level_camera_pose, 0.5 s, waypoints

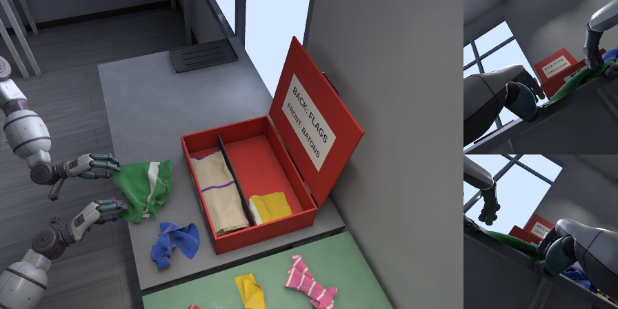R -392 1236 734, 77 50 39, 44 -87 22, 20, tips 21 38 153, 30 78 155, 6 78 155. L -449 1236 912, 85 50 16, -49 86 -9, 20, tips 21 -38 153, 30 -78 154, 6 -78 154. Base. Camera 1254, 0 78 63, 100 0 0
R402809434577550539544413522020t500500500i500500500m500500500 L388809478585550516451586491020t500500500i500500500m500500500 B500500500

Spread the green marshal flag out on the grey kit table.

R402810433577550539545413522010t500506500i500495500m500494500 L388810478585550516451586491013t500496500i500504500m500505500 B501500500
